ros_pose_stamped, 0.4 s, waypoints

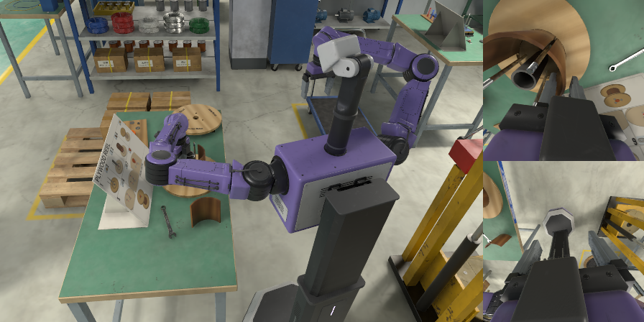R 402 -136 1297, 0 0 -100, 0 -100 0, 94. L 507 400 985, 0 0 -100, -69 73 0, 28. Base. Camera -617 575 1981, 70 -28 -66, -35 -94 3
right_pose: {position: {x: 0.4022, y: -0.1357, z: 1.2972}, orientation: {x: 1.000, y: 0.000, z: 0.000, w: 0.000}}
right_gripper: {position: 0.0940}
left_pose: {position: {x: 0.5072, y: 0.3996, z: 0.9853}, orientation: {x: -0.370, y: 0.929, z: -0.002, w: 0.002}}
left_gripper: {position: 0.0283}
base: {forward: 0.0000, left: 0.0000, turn_left: 0.000}

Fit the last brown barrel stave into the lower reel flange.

right_pose: {position: {x: 0.4019, y: -0.1358, z: 1.2972}, orientation: {x: 1.000, y: -0.001, z: 0.000, w: 0.000}}
left_pose: {position: {x: 0.5069, y: 0.3999, z: 1.0785}, orientation: {x: -0.370, y: 0.929, z: -0.001, w: 0.001}}
base: {forward: -0.0001, left: 0.0000, turn_left: 0.000}
